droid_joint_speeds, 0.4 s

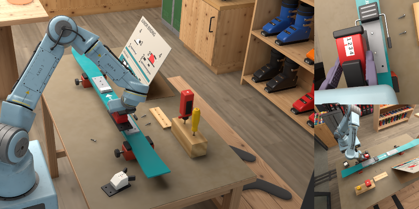R joints 135 -47 125 114 -71 -93 -117, 521 170 155, 0 62 -78, 100 0 1, 45. Torso joints 568. Base. Camera 38 -1106 1069, 37 75 -55, 91 -41 5

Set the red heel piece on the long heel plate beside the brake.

[-0.01, -0.24, 0.01, -0.31, 0.16, -0.06, 0.22, 0.50, 0.001, 0.000, 0.000, 0.000]
